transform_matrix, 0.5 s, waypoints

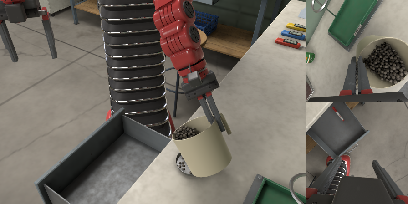R 645 -322 498, 0 0 -100, 0 -100 0, 80. L 820 101 346, 48 34 -81, -2 -92 -40, 3. Camera 1273 -143 840, -75 13 -64, 18 98 0
right matrix: 1.000 -0.001 -0.001 0.645 -0.001 -1.000 0.002 -0.322 -0.001 -0.002 -1.000 0.498; gripper: 0.080
left matrix: 0.875 -0.023 0.483 0.820 -0.211 -0.917 0.338 0.101 0.435 -0.398 -0.807 0.346; gripper: 0.003

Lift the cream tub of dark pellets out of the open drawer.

right matrix: 1.000 -0.001 0.000 0.644 -0.001 -1.000 0.001 -0.322 0.000 -0.001 -1.000 0.498
left matrix: 0.918 -0.062 0.391 0.796 -0.179 -0.946 0.269 0.082 0.354 -0.317 -0.880 0.351; gripper: 0.000
